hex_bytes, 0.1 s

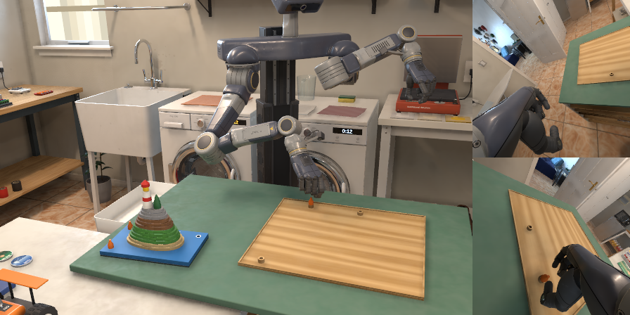R 223 611 1360, 0 100 0, 40 0 -92, 17, tips 17 24 106, 17 69 107, 6 43 74, -10 40 66, -21 39 60. L 596 354 1529, -1 100 0, -26 -1 97, 22, tips 17 -21 107, 17 -72 108, 7 -44 74, -10 -40 66, -22 -39 59. Base. Camera 657, -1 33 94, 100 3 0

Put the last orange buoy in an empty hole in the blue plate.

8027FF869800800800D23800800800800800800800800800800800800800800800800800800800800800C46800800800800800800800800800800800800800800800800800800
